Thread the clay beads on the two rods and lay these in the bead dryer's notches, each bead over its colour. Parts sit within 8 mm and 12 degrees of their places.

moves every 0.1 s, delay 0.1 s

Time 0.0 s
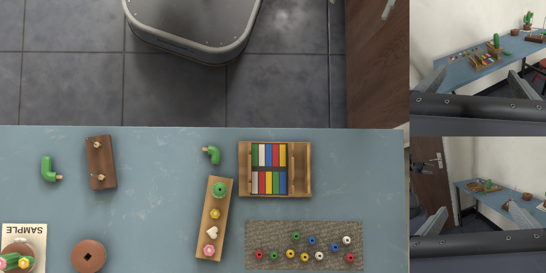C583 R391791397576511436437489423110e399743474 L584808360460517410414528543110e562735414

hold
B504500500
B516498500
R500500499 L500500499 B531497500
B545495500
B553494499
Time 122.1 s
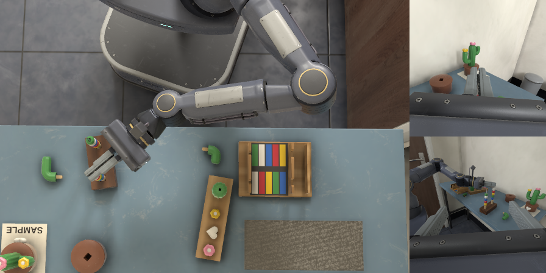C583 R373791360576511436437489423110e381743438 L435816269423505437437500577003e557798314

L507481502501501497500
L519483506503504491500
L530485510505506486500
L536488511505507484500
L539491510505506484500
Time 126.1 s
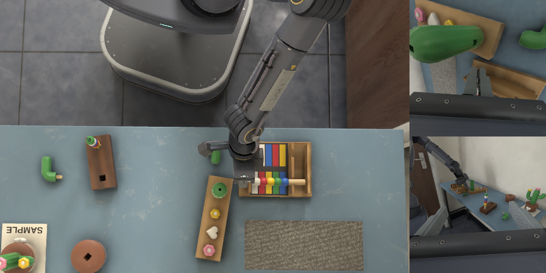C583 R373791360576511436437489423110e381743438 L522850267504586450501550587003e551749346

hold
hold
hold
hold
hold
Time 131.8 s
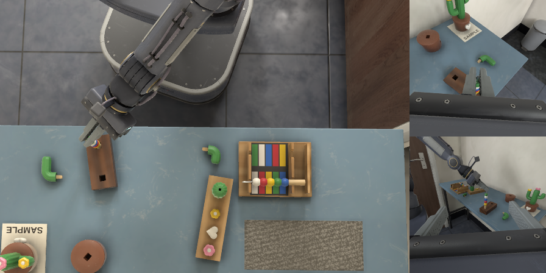C583 R372791360576511436437489423110e381743438 L432820289440561448434500575003e513735359

L501498501
L501494501
L501490500
L501486500
L501484500e503497509
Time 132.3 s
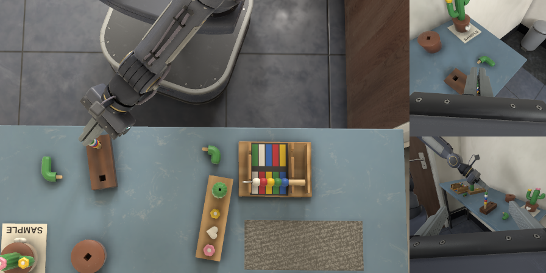C583 R372791360576511436437489423110e381743438 L432817289440561448434500575002e514734360

L501481500e502496512
L508484500502502497500e502496514
L521490500504504491500e506496513
L531495500505506486500e509497509
L537500499506507484500e509499505
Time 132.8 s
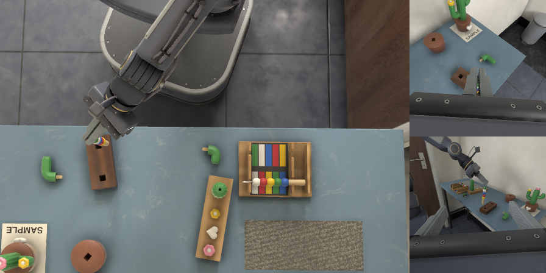C583 R372791360576511436437489423110e381743438 L437810289444568453438503578002e516732366

L538503499506507484500
L539505499505506483500
L539505499504506482500
L538506499504506482500
L539507499504505482500
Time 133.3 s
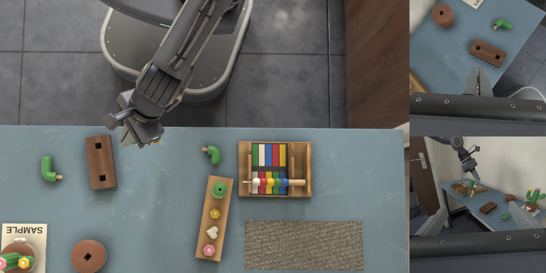C583 R373791360576511436437489423110e381743438 L457813288463586465450513586002e519732368

L539508499503505482500
L541508499502505481500
L540508499501505481500
L540509499501504482500
L541511499501504481500
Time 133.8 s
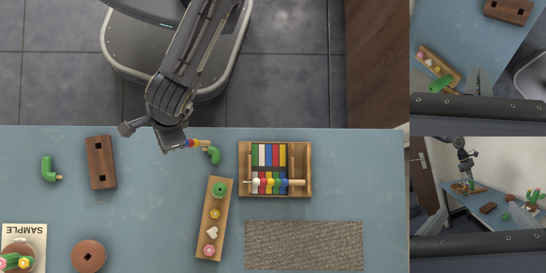C583 R373791360576511436437489423110e381743438 L478817287492595471465524590002e518732368

L540511499500503481500
L541512499499503481500
L541513499499502481500
L541515498498502481500
L540516498497502482500
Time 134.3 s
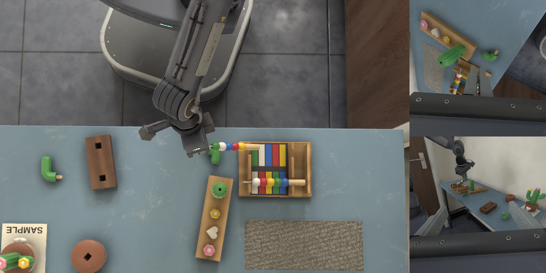C583 R373791360576511436437489423110e381743438 L500824285523592470480535592002e513733367

L541518499496502481500
L539521499496501481500
L535525499495500482500
L528526499495500484500
L518522500496500488500
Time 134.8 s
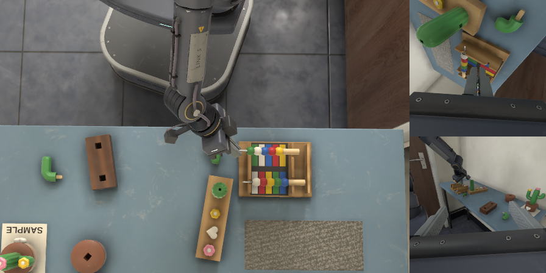C583 R373791360576511436437489423110e381743438 L519836284552577462496546589002e497736363

L509516501497500492500
L505511501498500495500
L503506501
hold
hold
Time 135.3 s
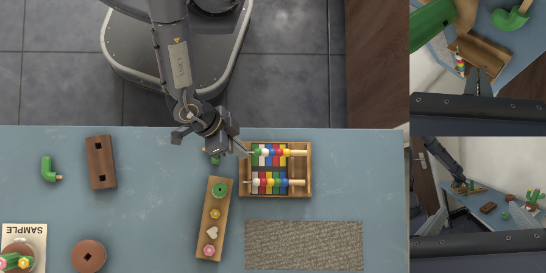C583 R372791360576511436437489423110e381743438 L523843284559569459502550587002e481744359

hold
L500505500499500499500e486508498
L500511500e478514497
L500512500e480514496
L501511501e485511496
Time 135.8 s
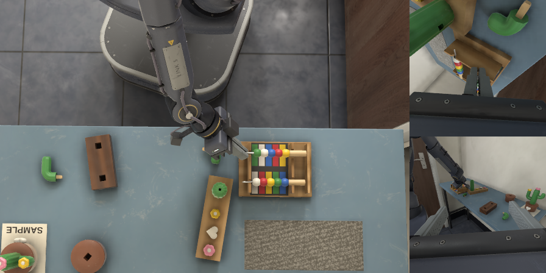C583 R372791360576511436437489423110e381743438 L523846284560569459502550586002e476747359

L501509501e487510496
L501508501e489509497
L501505500e491508498
L501503500500500500528
L500501500
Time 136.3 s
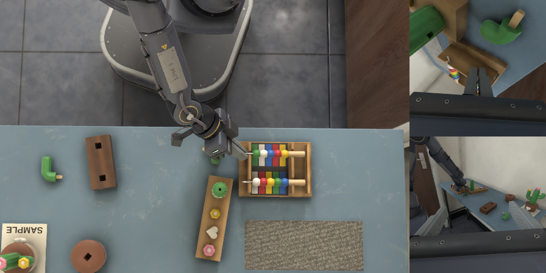C583 R372791360576511436437489423110e381743438 L523850284560569459502550586002e469752357

hold
L501500501
hold
hold
hold
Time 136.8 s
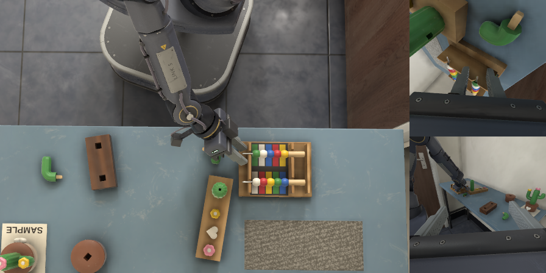C583 R372791360576511436437489423110e381743438 L523850284560569459502550586030e469752357

hold
hold
hold
hold
L497491503e499496509
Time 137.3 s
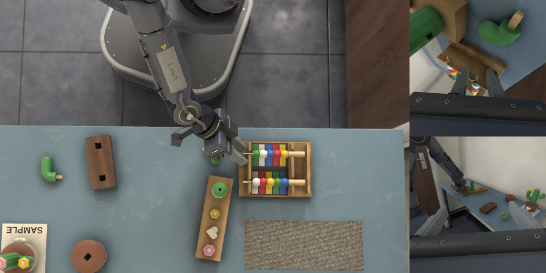C583 R372791360576511436437489423110e381743438 L523850284560569459502550586030e469752357

L492480506e502490520
L487467510
L485458512500500500524
L485454512
L486454510500500500529
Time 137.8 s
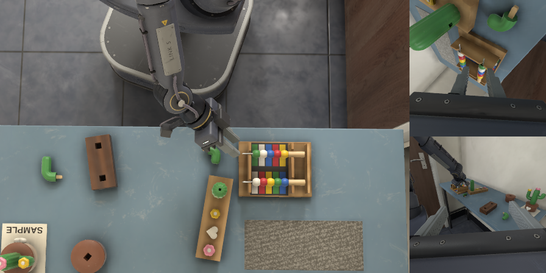C583 R372791360576511436437489423110e381743438 L517835288560569459502550586030e473745369

L489462508
L493472506
L498486503
L500495501
L501499500
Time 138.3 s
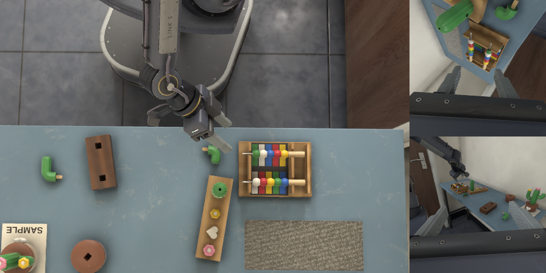C583 R372791360576511436437489423110e381743438 L512821291560569459502550587059e483738381

hold
hold
hold
hold
hold
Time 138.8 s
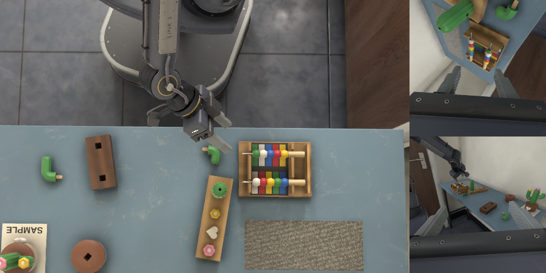C583 R372791360576511436437489423110e381743438 L512820291560569459502550586059e483738381

hold
hold
hold
hold
hold
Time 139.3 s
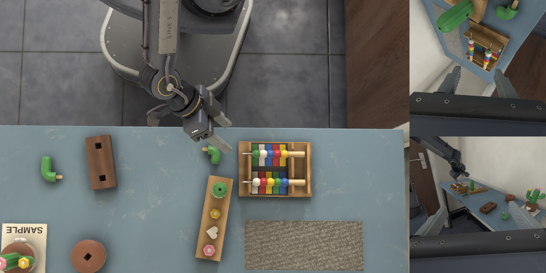C583 R372791360576511436437489423110e381743438 L512820291560569459502550586059e483738381

done
